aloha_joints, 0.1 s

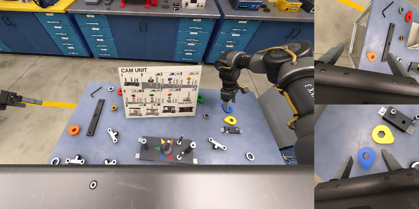R joints 86 24 -131 58 -81 14 80, 515 -441 905, -36 -34 -87, -69 73 0, 74. L joints 6 89 -9 91 -67 16 -87, 430 598 1044, 33 -30 -90, -7 -95 30, 110. Torso joints 841. Base. Head 0 57. Camera 120 0 1523, 54 0 -84, 0 -100 0
[0.112, 1.550, -0.164, 1.596, -1.162, 0.276, -1.513, 1.00, 1.501, 0.416, -2.288, 1.013, -1.417, 0.253, 1.394, 0.67, 0.841, 0.000, 0.000, 0.000, 0.002, 1.000]

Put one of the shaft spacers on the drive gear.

[0.139, 1.474, -0.199, 1.592, -1.140, 0.223, -1.772, 1.00, 1.500, 0.416, -2.288, 1.013, -1.417, 0.253, 1.393, 0.67, 0.841, 0.000, 0.000, 0.000, 0.003, 1.000]
